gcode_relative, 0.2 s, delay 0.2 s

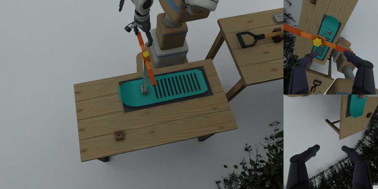R 345 -64 354, 43 36 -83, 13 88 45, 60, tips 0 -38 146, 0 38 147. L 291 346 550, -1 1 -100, 45 -89 -2, 70, tips 0 44 146, 0 -43 147. Base. Camera 421 947 1379, -7 -36 -93, -98 21 -1

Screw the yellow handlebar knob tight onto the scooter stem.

T1 G91 G1 X0.0 Y0.0 Z0.0 A0.0 B0.0 C0.0 S60.1
T2 G91 G1 X-2.1 Y-16.9 Z5.2 A-0.2 B-0.4 C0.5 S70.5
